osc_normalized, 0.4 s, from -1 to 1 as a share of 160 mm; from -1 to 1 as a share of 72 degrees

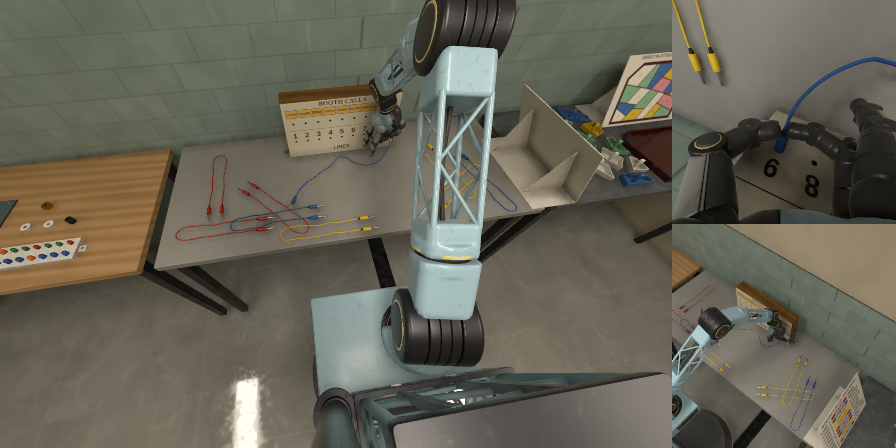R 853 -164 74, 19 -27 -94, -17 94 -31, 4, tips 0 -16 157, 30 95 176, 0 12 159, -30 100 175. Base. Camera 6 193 781, 52 -8 -85, -14 -99 0

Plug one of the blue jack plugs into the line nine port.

[-0.045, -0.012, -0.009, 0.000, 0.000, 0.000, 1.00, 0.000, 0.000, 0.000, 0.000, 0.000, 0.000, 0.000, 0.000, 0.000, 0.000, 0.000, 0.000, -0.002, 0.000, 0.000]
